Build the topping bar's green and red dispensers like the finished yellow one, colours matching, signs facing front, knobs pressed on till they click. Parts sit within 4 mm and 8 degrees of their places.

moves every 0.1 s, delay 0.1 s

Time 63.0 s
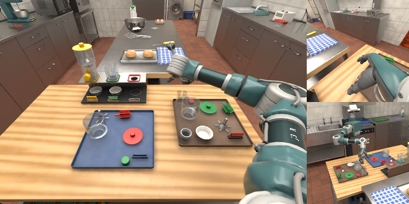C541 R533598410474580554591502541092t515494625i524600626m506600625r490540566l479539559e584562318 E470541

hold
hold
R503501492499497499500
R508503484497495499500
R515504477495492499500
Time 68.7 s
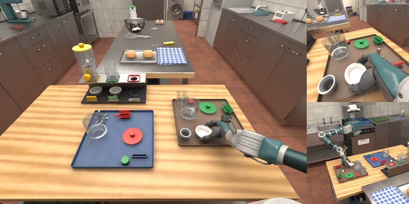C541 R560634353442575530551505586068t515504624i524588625m506584625r490540561l479540555e618565253 E470541

R490464500
R479460501
R467460502500501500500m500494499r500501498l500501498e500495512
R456463504499505501500e498508525
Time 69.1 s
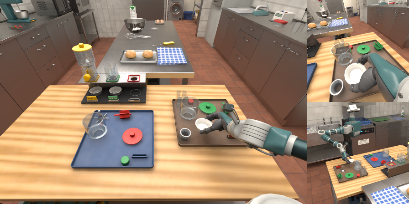C541 R557621353441575530551505586068t515504624i523588625m506584625r490540558l479540553e618558253 E470541

R452467506499510502500e496510539
R451473513499513503500r499501499l500501499
R451478521499513503500
R454485531500513503500
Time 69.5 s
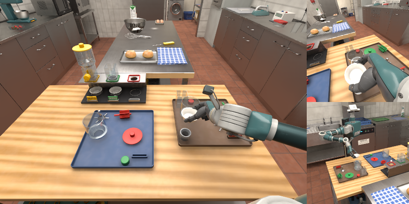C541 R538607356443574536561508579068t515504624i523588625m506584625r490541557l478541551e616560270 E470541

R458491538500513503500r500502500
R460499540501512503500
R460506538501512502500
R458512535502511502500
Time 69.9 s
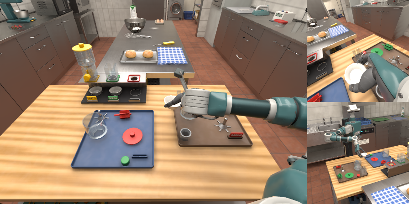C541 R521602371447572546573511567068t515504624i523588625m506584625r490543556l478541551e602557300 E470541

R457516533503510502500
R457519531504509501500e445500542
R456521529504509501500e442502537
R456521527504509501500
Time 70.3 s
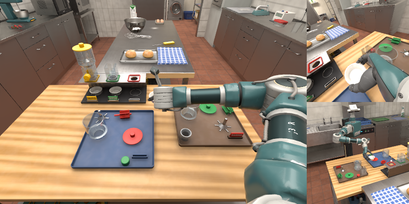C541 R503609386453569556582512556068t515504624i523588625m506584625r490543556l478541551e580556320 E470541

R457523526504508500500
R460521525505506500500
R463521524505505500500
R468518521504505500500
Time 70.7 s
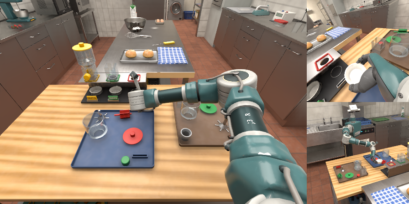C541 R486618398459565564588509547068t515504624i523588625m506584625r490543556l478541551e556560331 E470541

R473515519504504499500
R480511517504503499500
R487509514
R494505508502501500500
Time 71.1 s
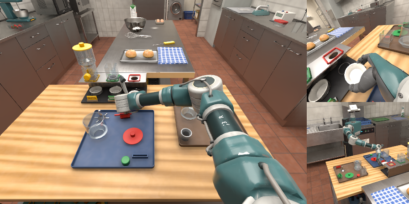C541 R474625407464561570591506541068t515504624i523588625m506584625r490543556l478541551e538567333 E470541

hold
hold
hold
hold
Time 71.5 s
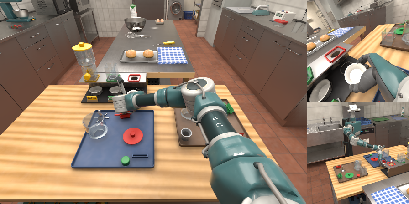C541 R473626410464560572591505541068t515504624i523588625m506584625r490543556l478541551e535568333 E470541

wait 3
R500500509
R500502521
R500503526
R501503525
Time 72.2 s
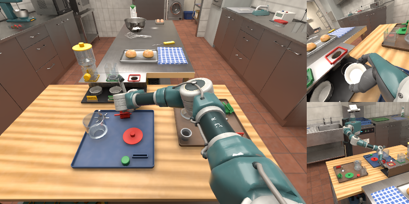C541 R473627414464560572591505541068t515504624i523588625m506584625r490543556l478541551e533569333 E470541

R501503523
R501504521
R500504520
R500503519
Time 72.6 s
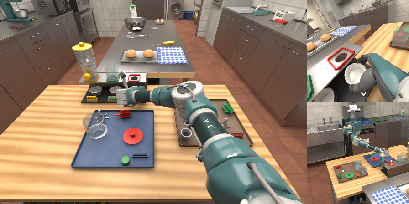C541 R473629425464560572591505541068t515504624i523588625m506584625r490543556l478541551e527571332 E470541

R500503513
R500502506
R499502503
R500501503
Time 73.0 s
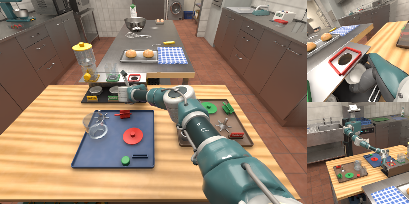C541 R473631431464560571591506541068t515504624i523588625m506584625r490543556l478541551e522574331 E470541

R500501501
hold
hold
hold
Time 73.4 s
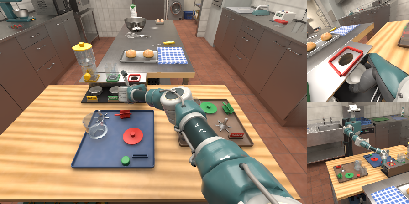C541 R473632433464560572591505541068t515504624i523588625m506584625r490543556l478541551e520575331 E470541

hold
hold
R500499497
hold
hold
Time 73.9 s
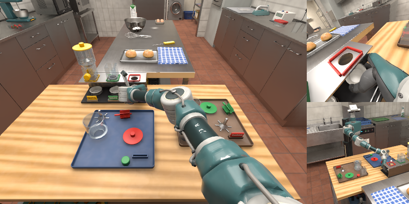C541 R473632432464560572591505541068t515504624i523588625m506584625r490543556l478541551e520575331 E470541

hold
R500500498t500506500i500498500m500497500
Rt500501500i500500501m500499500
R500500498t500499500i500501500m500501500
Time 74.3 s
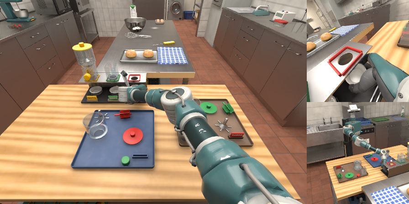C541 R473632432464560572591505541067t515504624i523588625m506584625r490543556l478541551e520575331 E470541

Rt500498500i500502500m500502500
Rt500497500i500502500m500503500
R500498497t500497500i500503500m500503500
R500496490t500492500i500508500m500512500r500499502l500500502
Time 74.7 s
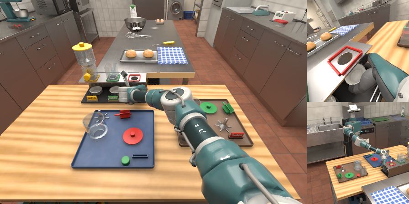C541 R473632432464560572591505541073t515501624i524591626m506586625r490543556l478541551e520575331 E470541

R501494480t500494500i500506500r500497504l500499503
R501492470t500497500r500498506l501498506
R501490464t500504500i500498500m500496500r500499508l501498507
R505488459t500510500i500492500m500488500r500500506
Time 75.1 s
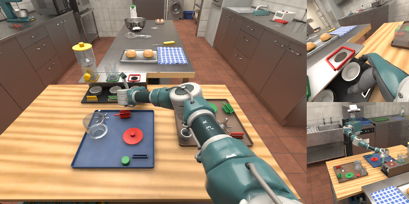C541 R473630423464560572591505541088t515495624i524598626m506597625r490540561l479540555e527572332 E470541

R513486457499499499500t500512500i500489500m500488500e535484502
R526481462498498497500t500511500i500490500m500488500e543480500
R537478468497496494500t500511500i500490500m500488500e548480497
R543478473495494491500t500511500i500490500m500488500e552478493
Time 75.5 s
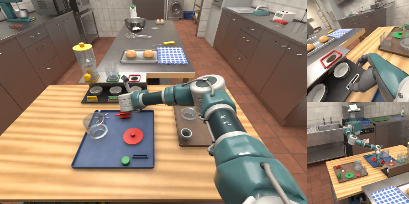C541 R481623408465562570590504542061t515508625i524586626m506582625r490540566l479539559e542566333 E470541

R544477474494492489500t500510500i500489500m500488500
R544477474493490487500t500510500i500488500m500488500
R544477474493490487500t500510500i500487500m500495500
R545478474494490488500t500510500i500493500m500494500
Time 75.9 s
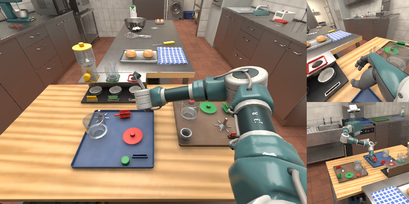C541 R499614396468573560584494553034t515520625i524572626m506567626r490540566l479539559e563557329 E470541

R544479474494490488500t500506500i500494500
R544480473494490488500t500503499i500496499m500495499r500500499
R543482472494490489500t500501500m500499500r500499500
R543484470494489490500t500502499i500498499m500499499r500499500
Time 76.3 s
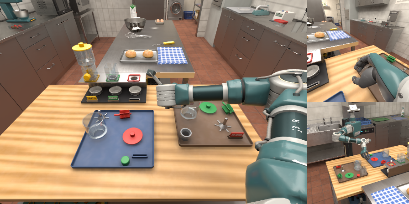C541 R518606385473583549574485566020t515528624i524563625m506562625r490540566l479539559e584553318 E470541

R543486469494489490500t500507499i500497499m500498499r500500499l500500499
R543490468495489490500t500501500i500501500m500501500r500501500l500500501
R543495469495489490500t500503500i500499500m500499500r500501499l500500499
R544501471495488490500t500498501i500502501m500502501r500500501l500500501
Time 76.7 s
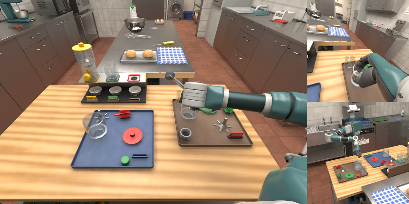C541 R536602372479590538560481578015t515532624i524562625m506562625r490540566l479539559e602556299 E470541

R546505473495488491500e528520438
R547509475495488491500e523519437
R547511476495488491500e517515438
R547513478495487491500e511509442
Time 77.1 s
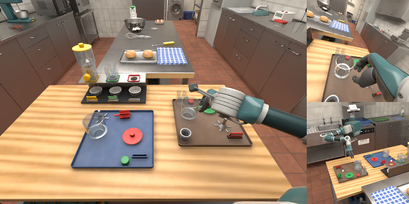C541 R556605362485595528543481588018t515530625i524563625m506563625r490540566l478539560e614564275 E470541

R547514480495487492500e507503446
R548516481495487493500e504498450
R547517482495487493500e502493456
R544517483495488493500e500489467
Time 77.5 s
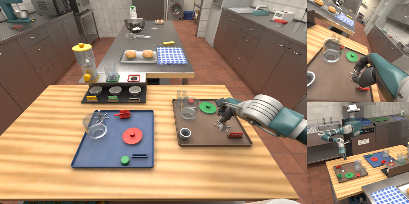C541 R576612353492598518524484596018t515530625i524563625m506563625r490540566l478539560e618566252 E470541

R539516485496489494500
R534515487497490495500
R529513489497492496500
R522513491497493496500
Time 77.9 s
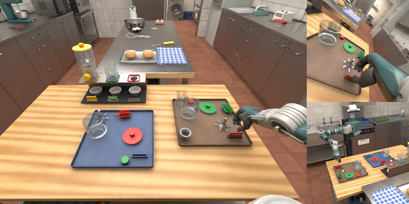C541 R592619347497599512508488599018t515530625i524563625m506563625r490540566l478539560e618560240 E470541

R516512494498494497500e500494497
R508508497
R502503499
hold
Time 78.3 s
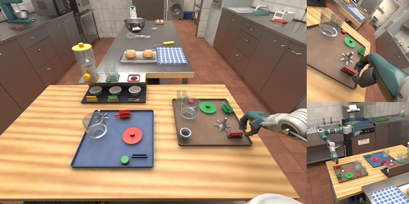C541 R598623345500600509501491600018t515530625i524563625m506563625r490540566l478539560e617557238 E470541

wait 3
R498500500
R497501501
hold
R498500501
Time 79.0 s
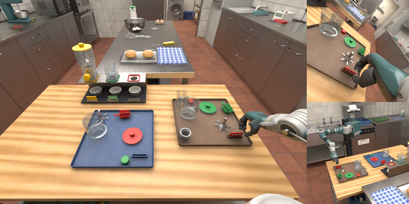C541 R598623345500600509501491600018t515530625i524563625m506563625r490540566l478539560e617557238 E470541

hold
R498499500
R498500501
R496501505
R494504509499499500500
R494508510
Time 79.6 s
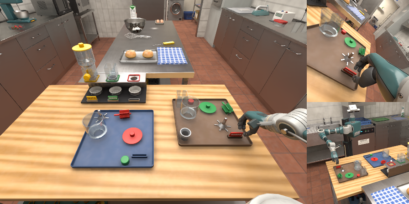C541 R597623346500600509501491600018t515530625i524563625m506563625r490540566l478539560e618557239 E470541

R495512509500499499500
R496515505e500508510
R497516502e500508508
R499515500e500505506
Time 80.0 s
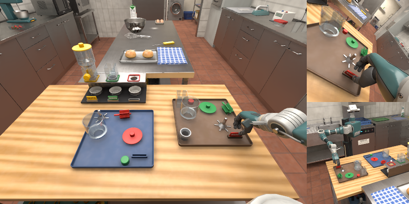C541 R596628349500600509499491600018t515530625i524563625m506563625r490540566l478539560e618559244 E470541

R499512499t500505500i500496500m500496500e500504504
R499506500t500506500i500495500m500495500e500503503
R499503500t500506500i500494500m500495500
Rt500505500i500494500m500495500
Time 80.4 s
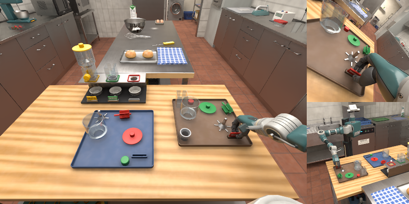C541 R596633349500600509499491600012t515534625i524560626m506560626r490540566l478539560e618561246 E470541

Rt500505500i500494500m500495500
Rt500505500i500494500m500495500
Rt500500499i500499500m500494500
Rt500506498i499497499m500498499r500500499l500500499
